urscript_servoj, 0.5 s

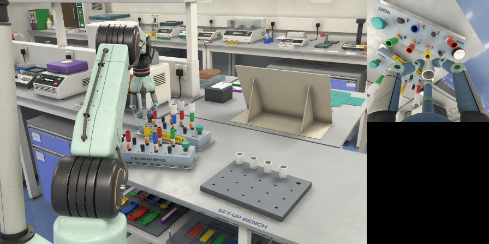R joints -34 40 59 -4 73 -69, 514 350 178, 0 1 -100, -24 97 1, 18, tips 0 -16 146, 15 9 146, -15 9 146. Torso joints 270. Base. Camera -403 -520 635, 74 56 -37, 59 -81 -4
servoj([-0.5975, 0.7051, 1.0325, -0.0770, 1.2795, -1.1982])
rq_move(222)
set_thumb([0.000, -0.016, 0.146])
set_index([0.015, 0.009, 0.146])
set_middle([-0.015, 0.009, 0.146])
set_torso([0.270])
set_base([0.000, 0.000, 0.0000])

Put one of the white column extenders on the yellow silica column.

servoj([-0.5944, 0.7150, 1.0716, -0.0780, 1.2306, -1.1972])
rq_move(249)
set_thumb([0.000, 0.003, 0.136])
set_index([-0.011, -0.006, 0.129])
set_middle([0.012, -0.006, 0.128])
